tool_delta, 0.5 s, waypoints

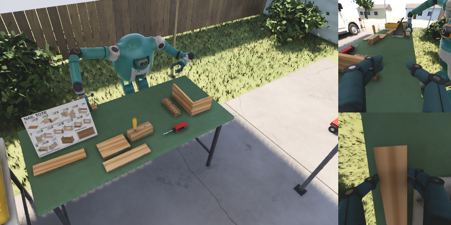R -600 1294 1399, 12 99 9, 56 1 -83, 53, tips 0 -39 145, 12 31 146, -12 31 146. L 106 1154 1826, -68 25 -68, -70 4 71, 50, tips 0 34 146, 12 -33 147, -12 -33 147. Base. Camera 1359, 3 68 73, 100 -5 0

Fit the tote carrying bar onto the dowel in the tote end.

R500500499500499500486t500543483i500461485m500471490 L500500500500500500501t500500500i500499500m500499500 B488558501
